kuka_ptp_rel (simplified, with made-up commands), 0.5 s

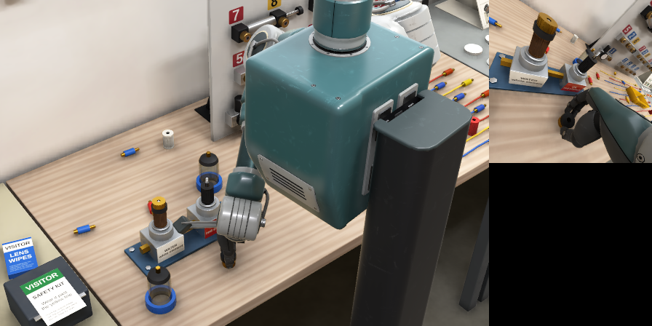R joints 62 10 -134 109 -148 97 -14, 300 -32 27, -1 0 -100, 76 -65 0, 25, tips 16 25 124, 24 65 125, 6 65 125, -10 43 56, -22 42 51. Torso joints 859. Base. Camera -480 708 1136, 55 -55 -63, -71 -71 1

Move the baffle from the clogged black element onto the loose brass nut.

PTP_REL {A1 -0.53, A2 -0.28, A3 -0.30, A4 -0.97, A5 -0.30, A6 -0.51, A7 0.05}
GRIP(10.0)
SET_thumb({thumb_x -1.0, thumb_y 0.8, thumb_z -0.7})
